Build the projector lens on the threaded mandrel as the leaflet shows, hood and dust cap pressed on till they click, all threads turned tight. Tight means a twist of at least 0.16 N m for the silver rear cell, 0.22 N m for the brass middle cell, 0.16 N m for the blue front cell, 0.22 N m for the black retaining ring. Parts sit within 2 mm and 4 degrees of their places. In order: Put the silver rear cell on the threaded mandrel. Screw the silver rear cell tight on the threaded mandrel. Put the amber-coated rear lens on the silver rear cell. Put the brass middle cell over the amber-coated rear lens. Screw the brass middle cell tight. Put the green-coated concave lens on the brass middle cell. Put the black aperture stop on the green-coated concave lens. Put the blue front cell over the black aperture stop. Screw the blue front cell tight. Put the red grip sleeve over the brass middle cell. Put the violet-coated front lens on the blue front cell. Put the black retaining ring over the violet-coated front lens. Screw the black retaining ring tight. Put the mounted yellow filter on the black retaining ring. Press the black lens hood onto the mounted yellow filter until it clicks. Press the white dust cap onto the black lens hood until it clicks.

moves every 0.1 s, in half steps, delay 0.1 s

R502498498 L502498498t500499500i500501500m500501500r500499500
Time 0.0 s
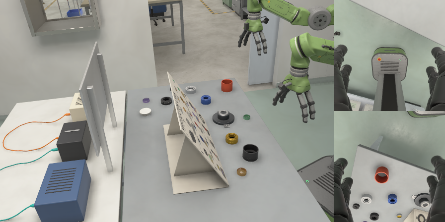C532 R595641611500600500547500412126t518426647i518574647m482574647r482426647e667606600 L608661492500600500453500588126t518574647i518426647m482426647r482574647e683614502

L513500484t500494500i500506500m500506500r500494500
L527502458t500488500i500512500m500512500r500488500
L542504428500498500500t500489500i500511500m500511500r500488500
L551506405t500491500i500511500m500511500r500489500
L558508392500498500500t500494500i500511500m500511500r500489500
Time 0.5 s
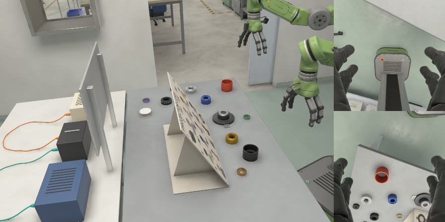C532 R595641611500600500547500412126t518426647i518574647m482574647r482426647e667606600 L613661482500600500452500588108t518562647i518438647m482438647r482561647e686615499

L558510388500498500500t500495500i500511500m500511500r500489500
L556508389500498500500t500495500i500511500m500511500r500489500
L554506391t500493500i500511500m500511500r500489500
L556506391498498500500t500492500i500511500m500511500r500489500
L556504391t500491500i500511500m500511500r500488500
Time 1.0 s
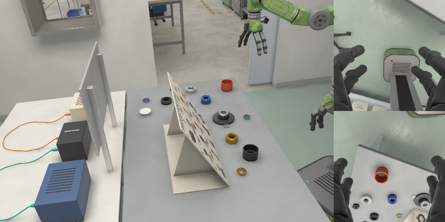C532 R595641611500600500547500412126t518426647i518574647m482574647r482426647e667606600 L628664452499600501451499587081t518552647i518455647m482455647r482545647e695617489

R504498501 L554502391498496500500t500491500i500512500m500512500r500489500
L554500389t500491500i500505500m500505500r500495500
L550500401t500492500i500505500m500505500r500496500
L541498419t500490500
L531498442500498500500t500491498i500517496m500517496r500483496
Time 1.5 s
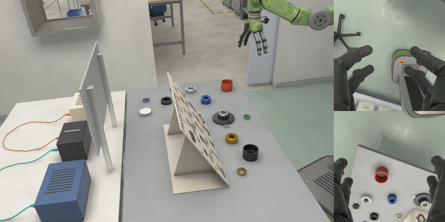C532 R596641611500600500547500412126t518426647i518574647m482574647r482426647e667606600 L641665424499600500449499586056t518538647i518466647m482466647r482534647e698614476

L522498461t500498500i500501500m500501500r500499500
L513498480t500494499i500506499m500506499r500494499
L505498495498500500500t500500501i500493501m500493501r500507501
L502498500
hold
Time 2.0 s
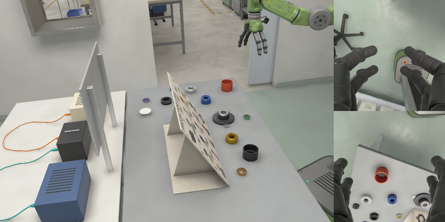C532 R596641611500600500547500412126t518426647i518574647m482574647r482426647e667606600 L645665417500600500448499586043t518531646i518472646m482472646r482528646e699613471

Lt500501500
hold
L502498502
L504498503
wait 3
B502498499
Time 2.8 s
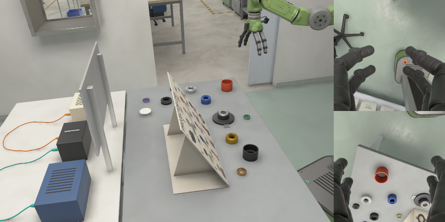C532 R596641611500600500547500412126t518426647i518574647m482574647r482426647e667606600 L645664417500600500448500586048t518532647i518468646m482468646r482532646e699613472

B508491495
L500498502 B516482489
B523473484
B530465480
B536458476
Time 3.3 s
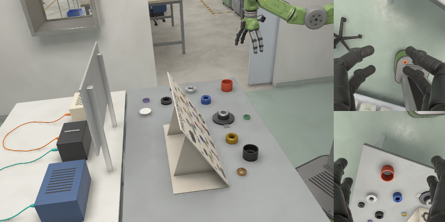C532 R590640617499600500545501411126t518426647i518574647m482574647r482426647e659606604 L634664422499600501451499587048t518532647i518468646m482468646r482532646e688613476

B540453473
B541450472
B542449471
B542449471
B541451472
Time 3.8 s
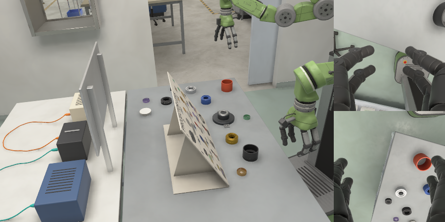C532 R565641644500600500536500407126t518426647i518574647m482574647r482426647e634606624 L590665445500600500459500591048t518532647i518468646m482468646r482532646e650613493

B538455474
B533462477
B527469482
B520477487
B512485492
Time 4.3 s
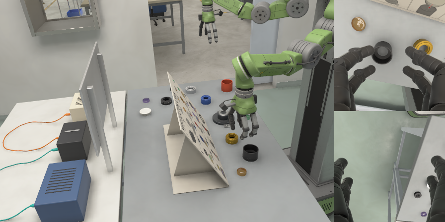C532 R545642670501600500527499404126t518426647i518574647m482574647r482426647e614606643 L552664470500600500468500595048t518532647i518468646m482468646r482532646e617613512

B505494496
hold
hold
hold
hold
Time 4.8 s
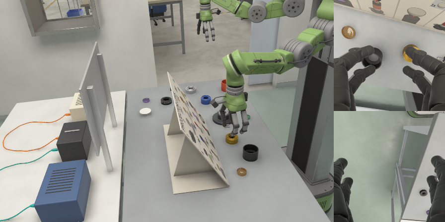C532 R544641674500600500526500403126t518426647i518574647m482574647r482426647e610606647 L548664474499600500469500595048t518532647i518468646m482468646r482532646e612613515

hold
hold
hold
hold
hold
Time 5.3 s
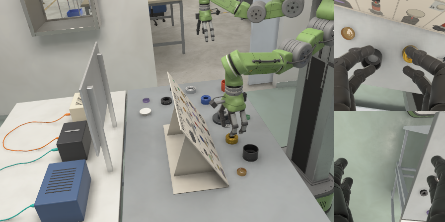C532 R543641674500600500526500403126t518426647i518574647m482574647r482426647e610606647 L547664474500600500469500595048t518532647i518468646m482468646r482532646e612613515

R501502496500496500500
R482518487500482500500t500506500i500494500m500494500r500506500
R466536472500464500500t500512500i500489500m500489500r500511500
R456548444500444500500t500511500i500489500m500489500r500511500
R456552418500432502500t500509499i500489499m500489499r500511499
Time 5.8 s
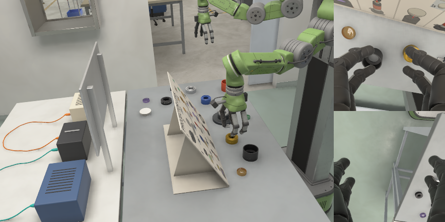C532 R540645671501600500539500408119t518433647i518567647m482567647r482433647e607609647 L547664474500600500469500595048t518532647i518468646m482468646r482532646e612613515

R459550400500426502500t500506500i500489500m500489500r500511500e486522473
R464548393500424502500t500505500i500489500m500489500r500511500e490514472
R469546390500424502500t500506500i500488500m500488500r500512500
R471546390499424504500t500507500i500489500m500489500r500511500
R470544392497424504500t500508500i500489500m500489500r500511500
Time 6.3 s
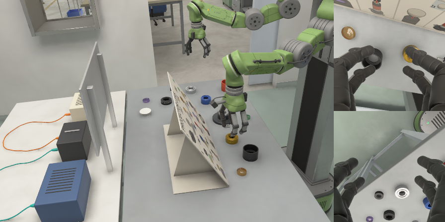C532 R529659646501600501587499451089t518445647i518550647m482550647r482450647e603614640 L547664474500600500469500595048t518532647i518468646m482468646r482532646e612613515

R469546392498424502500t500508500i500495500m500495500r500505500
R468548394498424502500t500509500i500495500m500495500r500505500
R468548396498426502500t500509500
R473542413498438502500t500501500i500494499m500494499r500506499
R478534432499450504500t500514498i500475495m500475495r500525495
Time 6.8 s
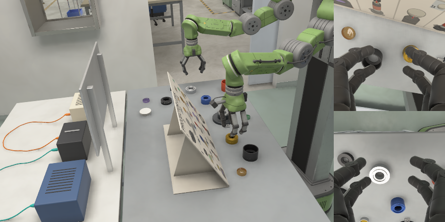C532 R520672618501600501598499518066t518458647i518540647m482540647r482460647e595617632 L547664474500600500469500595048t518532647i518468646m482468646r482532646e612613515

R485524455497464504500t500503500i500499500m500499500r500501500
R488516472498476502500i500506501m500506501
R494508487498488502500r500488502
hold
Ri500502500m500502500
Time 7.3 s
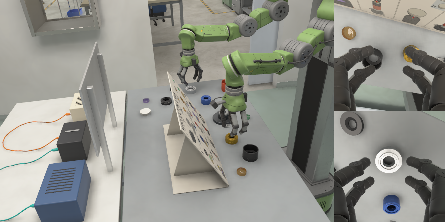C532 R515678606501600500589499546058t518462647i518536647m482536647r482464647e590617627 L547664474500600500469500595048t518532647i518468646m482468646r482532646e612613515

hold
hold
R502498500
R504496501
R504496503
hold
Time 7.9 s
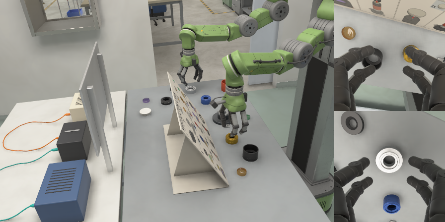C532 R516678606500600500589500546060t518462647i518538647m482538647r482463647e590617627 L547664474500600500469500595048t518532647i518468646m482468646r482532646e612613515

hold
hold
R502522500
R500546500
R500552500
R502542502t500503500i500497500m500497500r500503500
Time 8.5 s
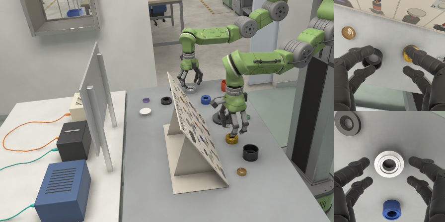C532 R516684606500600500589500546060t518462647i518538647m482538647r482463647e590619627 L547664474500600500469500595048t518532647i518468646m482468646r482532646e612613515

R502528502t500505500i500495500m500495500r500505500
R504516503t500505500i500495500m500495500r500505500
R504508503t500505500i500495500m500495500r500505500
Rt500505500i500495500m500495500r500505500
R502500500t500505500i500495500m500495500r500505500
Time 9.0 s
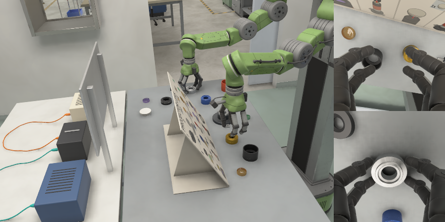C532 R516690606500600500589500546048t518468647i518532647m482532647r482468647e590621627 L547664474500600500469500595048t518532647i518468646m482468646r482532646e612613515

Rt500505500i500495500m500495500r500505500
Rt500503499i500497499m500497499r500503499
Rt500507498i500490498m500490498r500509498
Rt500511497i500483496m500483496r500516496
Rt500512496i500482495m500482495r500517495
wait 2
R502486502t500511497
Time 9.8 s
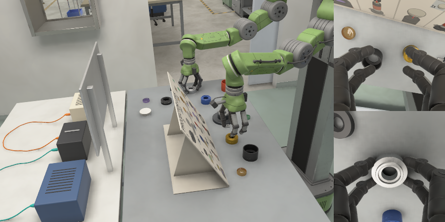C532 R516690606500600500589500546041t519472646i518529646m482529646r482471646e590621627 L547664474500600500469500595048t518532647i518468646m482468646r482532646e612613515

R502474498502496500500
R511460483502482500500
R522450465500462500500
R535448435500444500500
R547454410500432500500
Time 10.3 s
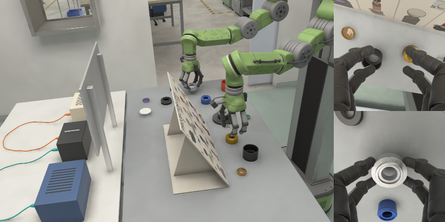C532 R518683602500600501582500558041t519472646i518529646m482529646r482471646e592619626 L547664474500600500469500595048t518532647i518468646m482468646r482532646e612613515

R553464397500426500500
R553472393500424498500
R554480391500424498500
R552486391498424498500
R550492390498424498500
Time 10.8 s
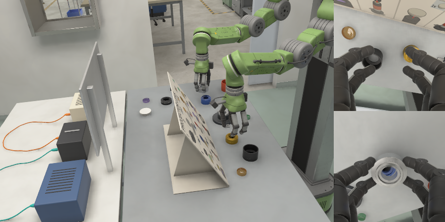C532 R531674575499600501528499596041t519472646i518529646m482529646r482471646e596615617 L547664474500600500469500595048t518532647i518468646m482468646r482532646e612613515

R548494388498424500500
R550502388498426500500
R547506392498428500500
R543508410498438500500
R533510430498450500500
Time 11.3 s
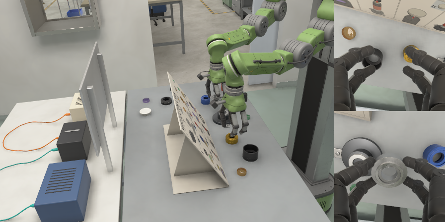C532 R543674546500600501460499592041t519472646i518528646m482529646r482471646e596610602 L547664474500600500469500595048t518532647i518468646m482468646r482532646e612613515

R522512453498466500500
R513512472498478500500
R506506491498488500500
hold
R502498502
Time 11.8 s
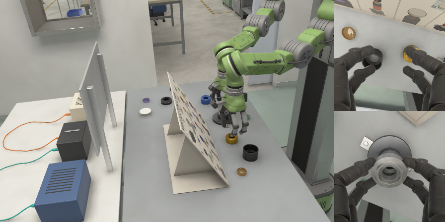C532 R549677533500600501435499576041t519472646i518528646m482529646r482471646e596608594 L547665474500600500469500595048t518532647i518468646m482468646r482532646e612613515

hold
hold
R498502502498500502500
R497508504
R499512504
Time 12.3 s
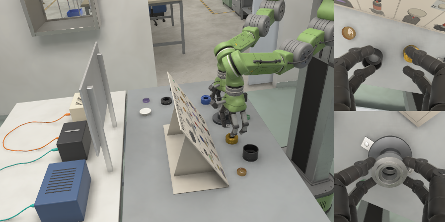C532 R548678533500600500435499576041t519472646i518528646m482529646r482471646e596608594 L547664474500600500469500595048t518532647i518468646m482468646r482532646e612613515

R501512504t499511498i501484496m501483496r501517496
R501508504i501484496m501483496r501517496
R502504502i501484496m501483496r501517496
R502502502t499511497i501484495m501483495r501517495
R502502502i501484496m501483495r501517495
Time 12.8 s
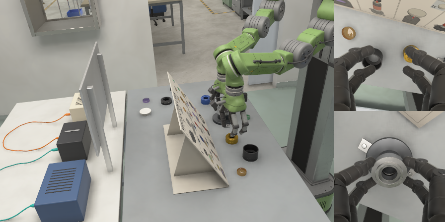C532 R548681533499600500435500576041t519472647i518529646m482529646r482471646e596609594 L547664474500600500469500595048t518532647i518468646m482468646r482532646e612613515

Ri501484495m501483495r501517495
Ri501484495m501483495r501517495
Ri501484495m501483495r501517495
Ri501484496m501483496r501516496
R500502502500508500500i501484496m501483496r501516496
R500502502500544500500i501484496m501483496r501516496
R502502502500582500500i501484496m501483496r501516496
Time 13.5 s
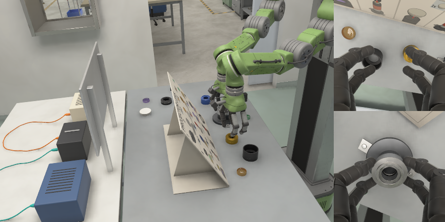C532 R548681533500600500436500577040t519472646i518529646m482530646r482471646e596609594 L547664474500600500469500595048t518532647i518468646m482468646r482532646e612613515

R502502502500602500500i501484496m501483496r501516496
R502502502500606500500i501484496m501483496r501516496
R502502502500606500500i501483496m501483496r501516496
R502502502500606500500i501483496m501483496r501516496
R502502502498608500500i501483496m501483496r501516496
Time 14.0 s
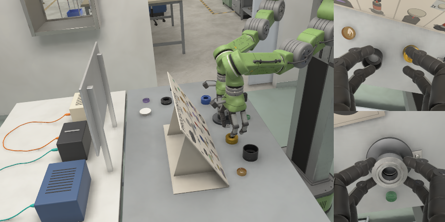C532 R548681533500600500517500599041t518472646i518529646m482530646r482472646e596612594 L547664474500600500469500595048t518532647i518468646m482468646r482532646e612613515

R502502502498606500500i501483496m501482496r501516496
R502502502500606500500i501483496m501483496r501516496
R502502500500606500500i501483496m501482496r501516496
R502502500500606500500i501483496m501482495r501516496
R502502500500606500500i501483496m501482495r501516496
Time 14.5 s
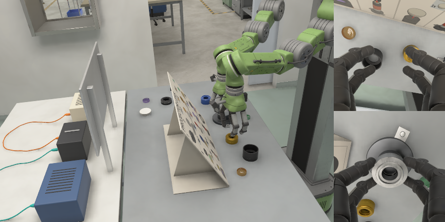C532 R548681534500600500591500542041t519472646i518529646m482530646r482472646e596615595 L547664474500600500469500595048t518532647i518468646m482468646r482532646e612613515

R502502500500606500500i501483496m501482495r501516496
R500502500498606500500i501483495m501482495r501516495
R500502500498608500500i501483496m501482496r501516496
R500500500500606500500i501483496m501482496r501516496
R500500500500606500500i501484496m501483496r501516496
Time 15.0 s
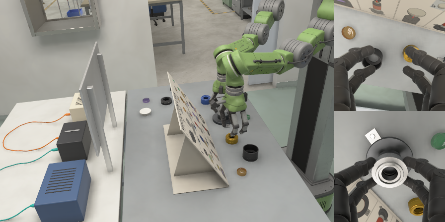C532 R548681534500600500586500449041t519472646i518529646m482530646r482472646e596618595 L547664474500600500469500595048t518532647i518468646m482468646r482532646e612613515

R500502500498606500500i501484495m501483495r501516495
R500500500498608500500i501484495m501483495r501516495
R500500500500608500500i501484496m501483496r501516496
R500500502500606500500i501485496m501484496r501517496
R500500502498606500500i501485496m501484496r501517496
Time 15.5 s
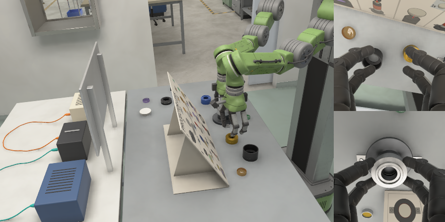C532 R548681533500600500506500400041t519471646i518528646m482529646r482471646e596620595 L547664474500600500469500595048t518532647i518468646m482468646r482532646e612613515

R500500502498606502500i501485496m501484496r501517496
R500500502500606500500t500509498i501488497m501488497r501513497
R500502502500608500500t500503499i500496499m500496499r500504499
R500502502500600500500t500499500i500501500m500501500r500499500
R500500502498562502500t500499500r500499500
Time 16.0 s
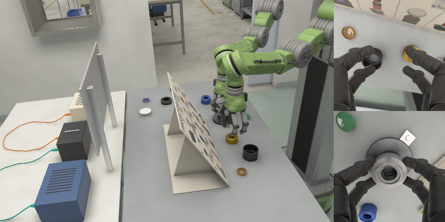C532 R548681533500600500421500439041t519471646i518528646m482529646r482470646e596621594 L547664474500600500469500595048t518532647i518468646m482468646r482532646e612613515

R502500502498524502500t500499500i500502500m500502500r500499500
Rt500498500i500503500m500502500r500499500
Rt500494500i500506500m500506500r500495500
Ri500506500r500494500
Rr500496500
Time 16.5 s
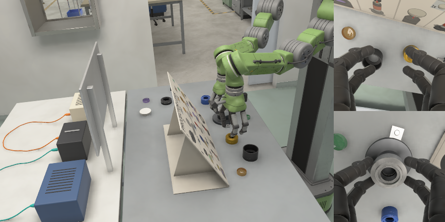C532 R548681533499600500407499463049t519467647i518532646m482532646r482467646e596622595 L547665474500600500469500595048t518532647i518468646m482468646r482532646e612613515

R501498504
hold
hold
hold
R502498502500454500500
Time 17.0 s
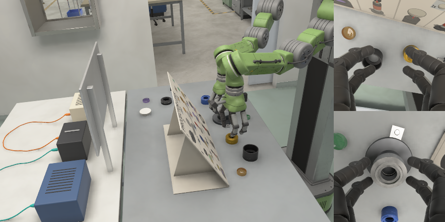C532 R548681533499600500407499463057t519463646i518536646m482536646r482463646e596622595 L547664474500600500469500595048t518532647i518468646m482468646r482532646e612613515

R502498502502406500500
R503496505502388498500
R504496503500386498500
R502498502500386500500
R502498502500384500500
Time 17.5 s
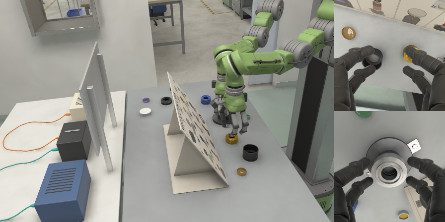C532 R548681533500600500467500406057t519463646i518536646m482536646r482463646e596621595 L547664474500600500469500595048t518532647i518468646m482468646r482532646e612613515

R502498502500386500500
R502498502500386500500
R502498502500386500500
R501498504500386500500
R502498502500386500500
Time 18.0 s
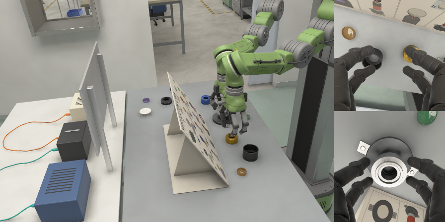C532 R548681533500600500566500425057t519463646i518536646m482536646r482463646e596619595 L547664474500600500469500595048t518532647i518468646m482468646r482532646e612613515

R504500503500386500500
R502498502500386500500
R501498504500386500500
R501498504500386500500
R502498502500386500500
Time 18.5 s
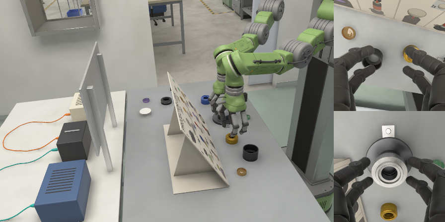C532 R548681534500600500598500520057t519463646i518536646m482536646r482463646e596617595 L547664474500600500469500595048t518532647i518468646m482468646r482532646e612613515

R502498502500386500500
R502498502500386500500
R502498502498386500500
R502498502498386500500
R502498502500386500500
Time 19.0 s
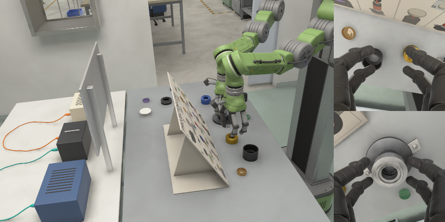C532 R548681533500600500532500595057t519463646i518536646m482536646r482463646e596615595 L547665474500600500469500595048t518532647i518468646m482468646r482532646e612613515

R502498502500386500500
R502498502500384500500
R501498504500386500500
R502498502500386500500
R502498502498386500500t500503500i500498500m500498500r500503500
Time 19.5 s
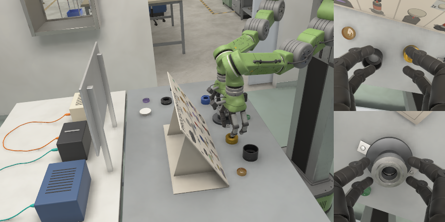C532 R548681534500600501434500575057t519463646i518536646m482536646r482463646e596612594 L547665474500600500469500595048t518532647i518468646m482468646r482532646e612613515

R502498502498386500500t500505500i500495500m500495500r500505500
R501500504500392500500
R502498502500418500500t500505500i500496500m500496500r500505500
R502498502500452500500t500505500i500496500m500496500r500505500
R501498504500478500500t500505500i500496500m500496500r500505500
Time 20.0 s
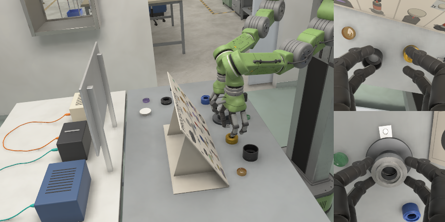C532 R548681533500600500400500495046t519469647i518531646m482532646r482468646e596609594 L547664474500600500469500595048t518532647i518468646m482468646r482532646e612613515

R501498504t499500500i500496500m500500501r500499500
Rt499504499i500495499m500495499r500506499
Rt500509497i500489497m500488497r500512497
R502498502500508500500t500513497i500484496m500483496r500518496
R502498502500546500500t500512497i500484496m500484496
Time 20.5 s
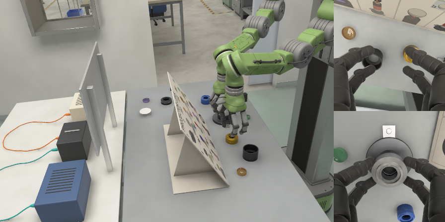C532 R548681533500600500401500490042t519471646i518529646m482530646r482470646e596609594 L547665474500600500469500595048t518532647i518468646m482468646r482532646e612613515

R502498502500586500500r500516496
R501498504500604500500m500484496
R501498504500608500500
R502498502500610500500
R501498504500610502500
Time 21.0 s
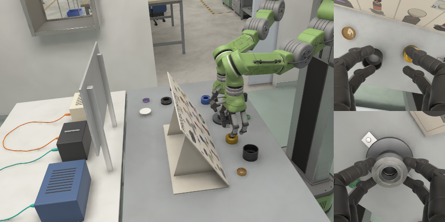C532 R548681533501600500424500565041t519472646i518529646m482529646r482471646e596611594 L547665474500600500469500595048t518532647i518468646m482468646r482532646e612613515

R501498504500610502500
R502498502500608500500
R502498502500610500500
R502498502500610500500
R502498502500608500500
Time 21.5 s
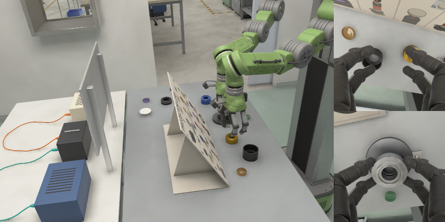C532 R548681534500600500515500599041t519472646i518529646m482529646r482471646e596615595 L547664474500600500469500595048t518532647i518468646m482468646r482532646e612613515

R502498502500608500500
R502498502502610500500
R502498502502610500500
R502498502500610500500
R502498502500608500500
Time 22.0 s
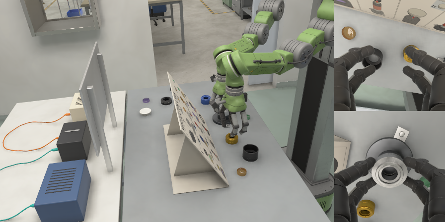C532 R548681534500600500591500540041t519472646i518529646m482529646r482471646e596617595 L547664474500600500469500595048t518532647i518468646m482468646r482532646e612613515

R502498502500608500500
R502496502500610500500
R502496502500610500500
R502498502500610500500
R502496502500608500500
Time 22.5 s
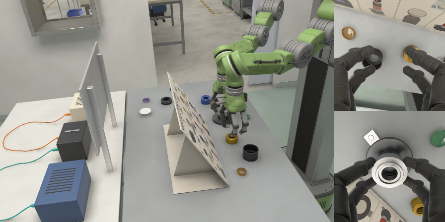C532 R548681534500600500583500444041t519472646i518529646m482529646r482471646e596620595 L547665474500600500469500595048t518532647i518468646m482468646r482532646e612613515

R502496502500608500500
R502498502500610500500
R502496502500610500500
R502496502500610500500
R500496502500608500500
